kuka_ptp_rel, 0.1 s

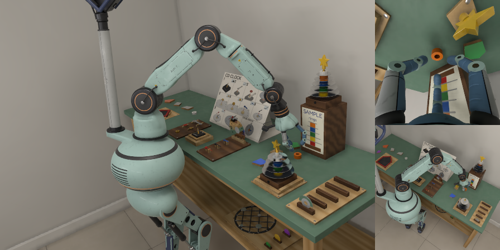R joints 57 42 95 16 22 -72, 309 -520 56, 16 -25 -95, 99 7 14, 46, tips 0 -31 147, 27 15 146, -26 15 146. Torso joints 277. Base. Camera -850 -1127 742, 63 68 -39, 68 -71 -15

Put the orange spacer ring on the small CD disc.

PTP_REL {A1 -0.01, A2 0.15, A3 -0.08, A4 0.15, A5 -0.04, A6 -0.03}
